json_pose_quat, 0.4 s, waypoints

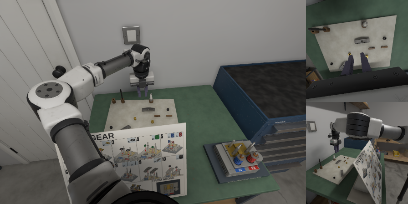R 822 -35 157, 2 0 -100, 1 -100 0, 22. Base. Camera 251 -11 658, 71 -10 -70, -13 -99 0
{"arm": {"position": [0.822, -0.035, 0.157], "rotation": [0.002, -1.000, -0.003, -0.010], "gripper": 0.022}, "base": [0.000, 0.000, 0.000]}

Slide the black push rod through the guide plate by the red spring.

{"arm": {"position": [0.927, 0.087, 0.142], "rotation": [0.003, -1.000, -0.002, -0.002]}}
